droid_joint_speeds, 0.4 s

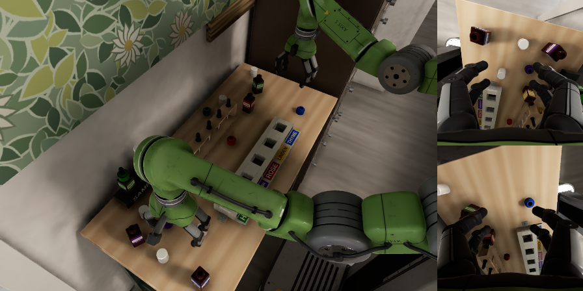R joints 20 -29 83 51 131 133 -58, 440 -327 131, -1 0 -100, -98 19 1, 76, tips 18 -46 147, 18 46 146, -18 46 146, -18 -46 146. L joints 19 -19 60 72 118 150 -70, 441 320 132, -1 0 -100, 98 19 0, 76, tips 18 46 146, 18 -46 146, -18 -46 146, -18 46 146. Torso joints 791. Base. Camera 233 506 763, 32 -54 -78, -85 -53 2

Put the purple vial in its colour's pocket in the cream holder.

[0.00, -0.02, 0.01, 0.02, 0.00, 0.00, -0.01, 0.39, 0.000, 0.000, 0.000, 0.000, 0.000, 0.000, 0.000, 0.000, 0.000, 0.000, 0.000, 0.000, 0.00, -0.02, 0.01, 0.01, 0.00, 0.00, -0.01, 0.39, 0.000, 0.000, 0.000, 0.000, 0.000, 0.000, 0.000, 0.000, 0.000, 0.000, 0.000, 0.000, 0.000, 0.058, -0.010, -0.012]
